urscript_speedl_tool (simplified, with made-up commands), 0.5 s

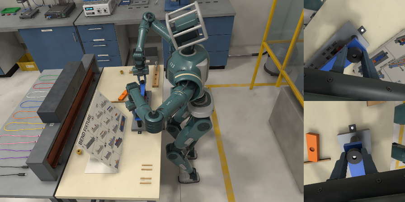R -153 965 1276, 0 100 0, 100 0 0, 31. L -173 965 946, 0 100 0, -85 0 -52, 31. Base. Camera 1099, -6 67 74, 100 9 0

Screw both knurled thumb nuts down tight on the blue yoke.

right: speedl(in_tool([0.000, 0.000, 0.000, -0.01, 0.00, -0.05]), a=5)
right: rq_move(158)
left: speedl(in_tool([0.000, -0.001, 0.001, 0.00, 0.00, -0.07]), a=5)
left: rq_move(158)
set_base([0.000, 0.000, 0.000])
